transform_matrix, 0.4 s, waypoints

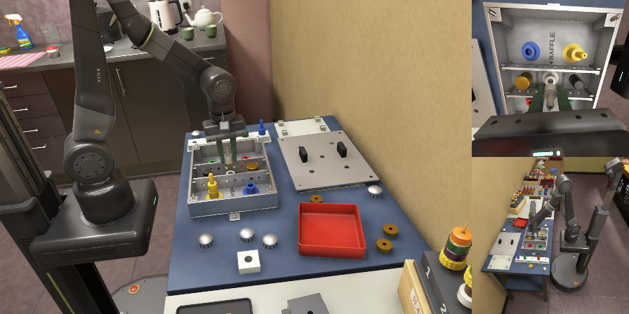R 419 58 86, 0 0 -100, -99 -13 0, 24. Base. Camera 438 -750 608, 0 84 -54, 99 -7 -10
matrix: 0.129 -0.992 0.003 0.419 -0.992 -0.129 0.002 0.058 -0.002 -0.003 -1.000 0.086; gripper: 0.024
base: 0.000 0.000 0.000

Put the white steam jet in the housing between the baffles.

matrix: 0.129 -0.992 0.002 0.419 -0.992 -0.129 0.001 0.058 -0.001 -0.002 -1.000 0.056; gripper: 0.000
